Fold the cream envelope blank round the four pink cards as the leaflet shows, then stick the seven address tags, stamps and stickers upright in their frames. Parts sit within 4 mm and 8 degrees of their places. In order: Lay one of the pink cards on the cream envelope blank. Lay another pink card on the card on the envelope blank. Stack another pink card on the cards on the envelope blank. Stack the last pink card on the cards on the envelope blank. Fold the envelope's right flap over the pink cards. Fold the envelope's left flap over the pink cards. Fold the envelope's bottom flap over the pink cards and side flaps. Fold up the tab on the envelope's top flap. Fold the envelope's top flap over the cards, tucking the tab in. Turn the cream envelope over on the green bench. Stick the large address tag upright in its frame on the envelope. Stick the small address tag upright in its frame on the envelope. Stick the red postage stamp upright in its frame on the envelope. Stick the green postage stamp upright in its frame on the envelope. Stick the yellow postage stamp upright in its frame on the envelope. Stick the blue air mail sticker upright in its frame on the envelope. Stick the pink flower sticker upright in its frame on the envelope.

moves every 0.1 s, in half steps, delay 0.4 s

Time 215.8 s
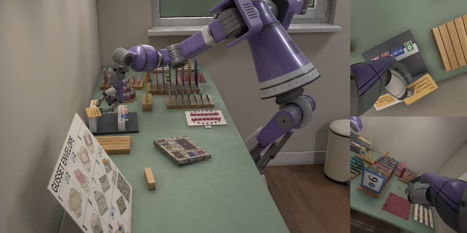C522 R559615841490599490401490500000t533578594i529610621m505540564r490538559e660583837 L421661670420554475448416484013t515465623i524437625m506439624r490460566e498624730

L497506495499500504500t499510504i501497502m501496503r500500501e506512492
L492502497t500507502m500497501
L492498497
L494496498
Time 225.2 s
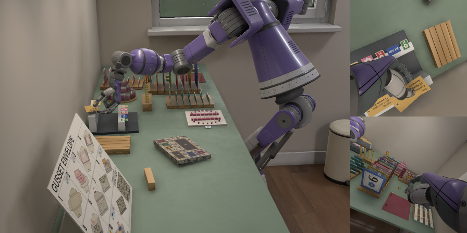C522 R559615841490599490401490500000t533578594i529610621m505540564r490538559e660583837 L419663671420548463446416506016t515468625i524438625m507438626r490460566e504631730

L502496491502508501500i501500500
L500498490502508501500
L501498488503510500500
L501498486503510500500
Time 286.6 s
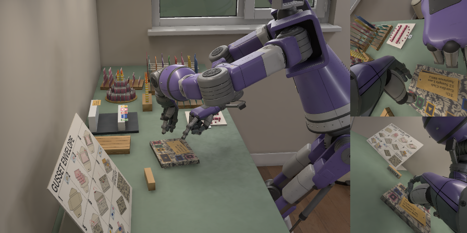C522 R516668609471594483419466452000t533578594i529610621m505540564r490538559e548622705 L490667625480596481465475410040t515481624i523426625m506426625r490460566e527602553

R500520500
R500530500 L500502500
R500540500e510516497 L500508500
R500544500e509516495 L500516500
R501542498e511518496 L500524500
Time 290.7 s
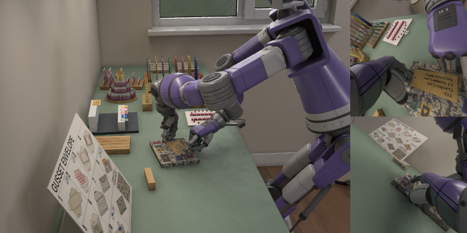C522 R516685608469593481420464453000t533578594i529611620m505540564r490538559e554631703 L490676624480596482465476409041t515481624i523424626m506426625r490460566e528606554

Ri500490503
Ri500491503
Li500501500
Ri500491504 L500504497
L501504496
Ri500489504
R500510500i500488504 L501504496
hold
L501504496
hold
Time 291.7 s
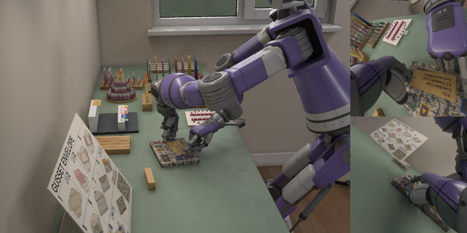C522 R516685608469593481420464453000t533578594i529611621m505540564r490538559e554630703 L490676624480596482465476409040t515481624i524425625m506426625r490460566e529606553

Li501502500
Ri500488504
hold
hold
L501504496
L501502496
Li501503500
hold
L501502496
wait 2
Li500504499
L501500496
Ri499488503
L500498497i500505499
Li500500501
Li500498501
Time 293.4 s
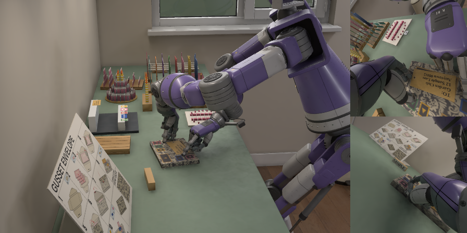C522 R516685608469593480420463453000t533578594i529610621m505540564r490538559e554630703 L490675624480596482466476409041t515481624i524425626m506426625r490460566e529606553

Li500497500
hold
Li500499500
hold
hold
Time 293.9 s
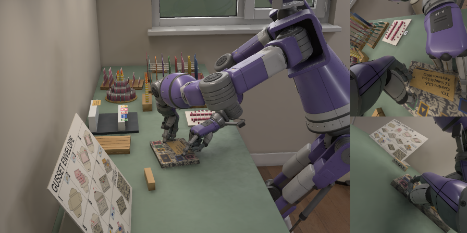C522 R516685608469593481420463453000t533578594i529610621m505540564r490538559e554630703 L490675623480596482465476409039t515481624i524428625m506426625r490460566e529606552

L499496502
R500514503 L498494503500502500500
R500516503 L497494508501514498500e489490511
L495498509501528496500e486494522
R500518503 L493500509499538494500
R500518503 L493502509499544494500
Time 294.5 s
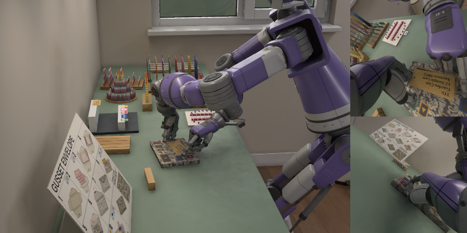C522 R516685608469593481420463453000t533578594i529610621m505540564r490538559e554630703 L490675623480596482465475410040t515480624i524426626m506426625r490460566e529605553

Ri499488504 L493502509499546494500
R500518503 L493500509499548494500
L493502509499546494500
Ri499487505 L491502511499546494500
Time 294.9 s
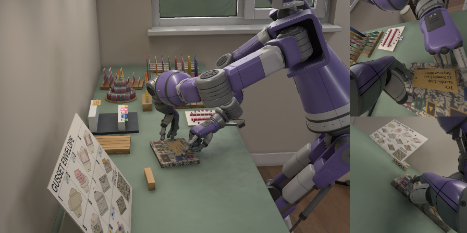C522 R516685608469593480420463453000t533578594i529610621m505540564r490538559e554630703 L489674625479597486446477419040t515480624i524426626m506426625r490460566e526605557

Ri499486505 L493502509499540494500
L492504507498536496500
Ri500487504 L495506503498524496500
L496508502498512499500
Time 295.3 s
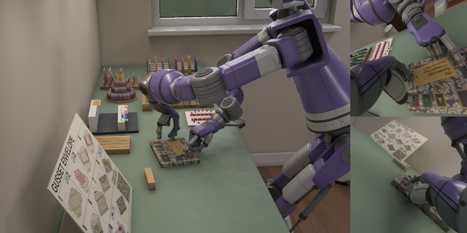C522 R516686608468593480420462453000t533578594i529611621m505540564r490538559e554631703 L488674628480598493421480442040t515480624i524426626m506426625r490460566e523606565

L497508500
Ri499487504 L498510499
L500508500500500500500
hold
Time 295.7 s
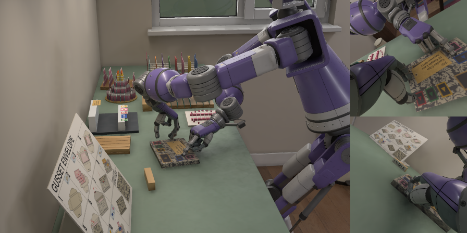C522 R516685608468593480420462453000t533578594i529611621m505540564r490538559e554631703 L487675629482598497410482461040t515480624i524426626m506426625r490460566e520606573

hold
hold
L500502497
L499502494
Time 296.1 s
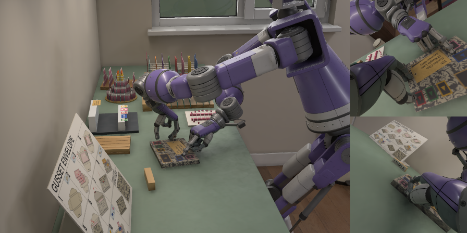C522 R516685608468593480420462453000t533578594i529611621m505540564r490538559e554631703 L487676629481598497409481462040t515480624i524426625m506426625r490460566e520607574

Li500499500
Ri499486504 L499504494
L501504493i500498500
L501502493i500498500
L499502494
Ri499486503 L499502494
